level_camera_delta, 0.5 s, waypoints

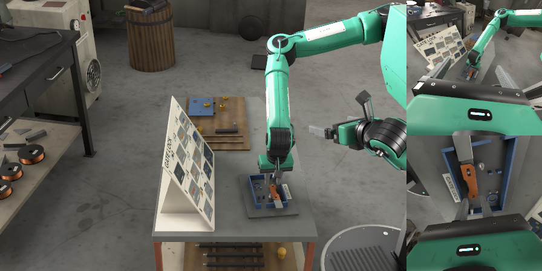R 226 1107 1362, -2 98 20, -99 0 -11, 29. L 325 703 1092, -40 37 84, 91 4 41, 110. Base. Camera 1152, -1 56 83, 100 1 0

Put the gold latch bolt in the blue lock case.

R464454559467491514495 L500500500500500500500 B500499500
